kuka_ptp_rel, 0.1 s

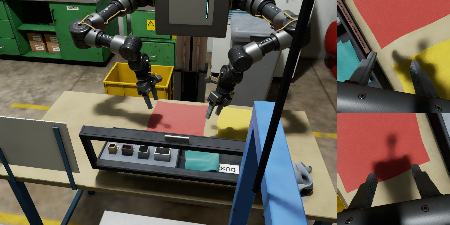R joints 74 34 -92 116 -70 -15 91, 432 -142 128, 2 26 -96, 97 -23 -4, 60. L joints 86 29 -111 105 -54 -5 30, 483 140 125, 1 -26 -97, -73 66 -18, 58. Torso joints 895. Base. Camera 1513 84 884, -80 -11 -60, -14 99 0

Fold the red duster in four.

R: PTP_REL {A1 -0.31, A2 -0.88, A3 -0.79, A4 -0.03, A5 -0.76, A6 -0.99, A7 -0.03}
L: PTP_REL {A1 -0.82, A2 -0.93, A3 0.04, A4 0.93, A5 -0.91, A6 -1.84, A7 5.03}
